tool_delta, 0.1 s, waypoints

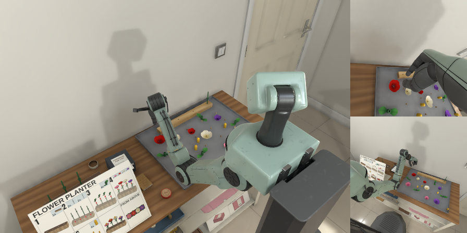R -116 1007 1082, -1 100 3, -4 -3 100, 5, tips 19 39 149, 21 73 150, 8 52 90, -13 48 79. Base. Camera 1215, -1 67 74, 100 1 0

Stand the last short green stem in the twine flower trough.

R496506500499500499499t500501500i499500500m500500500r500500499 B500500500
